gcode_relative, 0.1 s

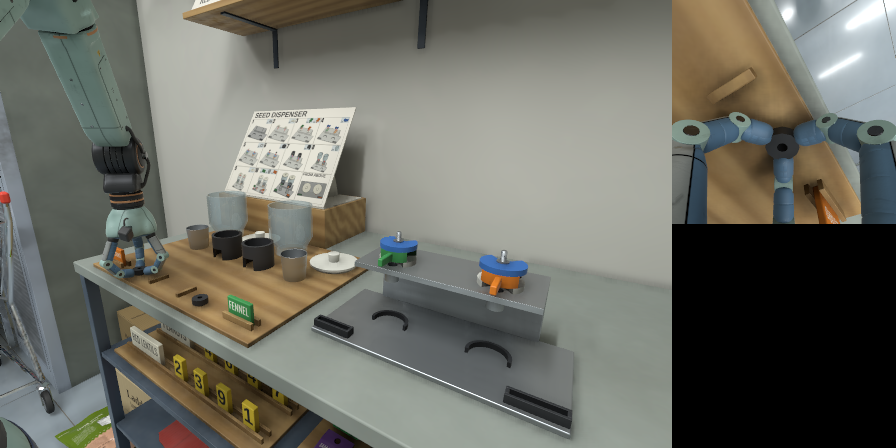R 338 296 11, 0 -1 -100, -48 88 -1, 21, tips 0 -19 132, 16 9 131, -16 9 131. Base. Camera 15 -434 311, 80 54 -26, 56 -83 0

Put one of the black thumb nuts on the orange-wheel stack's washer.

G91 G1 X0.5 Y-1.7 Z10.5 A0.0 B0.0 C0.0 S6.9
